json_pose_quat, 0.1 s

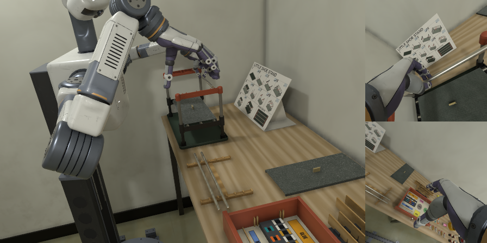R 411 -324 1354, 5 3 -100, 95 29 6, 96, tips 15 -12 123, 21 106 124, 4 106 125, -13 107 122, -28 104 102. L 425 536 1099, 1 -4 -100, -96 -28 0, 7, tips 15 -35 124, 24 -57 126, 6 -58 125, -10 -42 56, -22 -42 51. Base. Camera 453 -1037 1572, -9 90 -42, 99 5 -11
{"right": {"position": [0.411, -0.324, 1.354], "rotation": [0.012, 0.594, 0.804, 0.029], "gripper": 0.096, "thumb": [0.015, -0.012, 0.123], "index": [0.021, 0.106, 0.124], "middle": [0.004, 0.106, 0.125], "ring": [-0.013, 0.107, 0.122], "little": [-0.028, 0.104, 0.102]}, "left": {"position": [0.425, 0.536, 1.099], "rotation": [0.011, 0.799, -0.602, 0.017], "gripper": 0.007, "thumb": [0.015, -0.035, 0.124], "index": [0.024, -0.057, 0.126], "middle": [0.006, -0.058, 0.125], "ring": [-0.010, -0.042, 0.056], "little": [-0.022, -0.042, 0.051]}, "base": [0.000, 0.000, 0.000]}

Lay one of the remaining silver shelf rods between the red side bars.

{"right": {"position": [0.411, -0.325, 1.354]}, "left": {"position": [0.425, 0.536, 1.093], "rotation": [0.002, 0.799, -0.602, 0.012], "gripper": 0.000, "thumb": [0.017, -0.047, 0.121], "index": [0.022, -0.050, 0.123], "middle": [0.006, -0.054, 0.123], "ring": [-0.011, -0.042, 0.057], "little": [-0.021, -0.041, 0.052]}}
